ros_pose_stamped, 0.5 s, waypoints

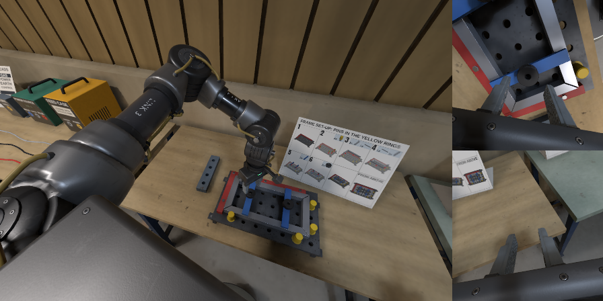R 365 -501 183, 79 0 -61, 0 -100 0, 34. L 486 134 156, 0 0 -100, -89 46 0, 52. Base. Camera 120 40 727, 61 35 -72, 50 -87 0
right_pose: {position: {x: 0.3648, y: -0.5006, z: 0.1835}, orientation: {x: 0.898, y: -0.002, z: 0.439, w: 0.000}}
right_gripper: {position: 0.0335}
left_pose: {position: {x: 0.4859, y: 0.1341, z: 0.1560}, orientation: {x: -0.521, y: 0.853, z: 0.000, w: 0.002}}
left_gripper: {position: 0.0522}
base: {forward: 0.0000, left: 0.0000, turn_left: 0.000}

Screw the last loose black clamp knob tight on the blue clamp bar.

right_pose: {position: {x: 0.3647, y: -0.5006, z: 0.1836}, orientation: {x: 0.898, y: -0.002, z: 0.439, w: 0.000}}
left_pose: {position: {x: 0.4862, y: 0.1338, z: 0.2598}, orientation: {x: -0.521, y: 0.854, z: 0.001, w: 0.001}}
base: {forward: -0.0001, left: 0.0000, turn_left: 0.000}
